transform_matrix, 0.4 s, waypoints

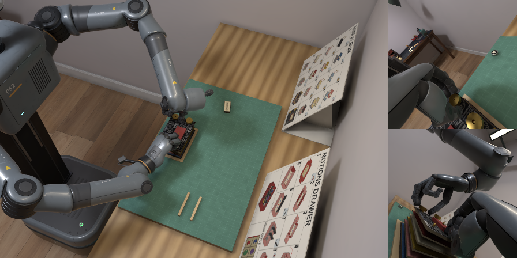R 571 111 91, 27 76 -59, 20 55 81, 0, tips 23 44 81, 23 36 118, 6 44 75, -13 41 66. L 531 214 93, 0 0 -100, 93 -36 0, 28, tips 17 -24 123, 26 -69 124, 6 -70 124, -13 -42 60. Base. Camera 920 -566 1205, -22 55 -81, 93 38 0
right matrix: -0.940 0.204 0.274 0.571 0.341 0.555 0.759 0.111 0.003 0.807 -0.591 0.091; gripper: 0.000; thumb: 0.023 0.044 0.081; index: 0.023 0.036 0.118; middle: 0.006 0.044 0.075; ring: -0.013 0.041 0.066
left matrix: 0.363 0.932 -0.002 0.531 0.932 -0.363 0.003 0.214 0.002 -0.003 -1.000 0.093; gripper: 0.028; thumb: 0.017 -0.024 0.123; index: 0.026 -0.069 0.124; middle: 0.006 -0.070 0.124; ring: -0.013 -0.042 0.060
base: 0.000 0.000 0.000

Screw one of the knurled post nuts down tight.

right matrix: -0.938 0.210 0.277 0.570 0.347 0.557 0.755 0.118 0.004 0.804 -0.595 0.088; gripper: 0.001; thumb: 0.023 0.045 0.080; index: 0.024 0.044 0.122
left matrix: -0.288 0.958 -0.002 0.531 0.958 0.288 0.006 0.219 0.006 -0.001 -1.000 0.093; gripper: 0.029; index: 0.025 -0.069 0.124; ring: -0.013 -0.040 0.067
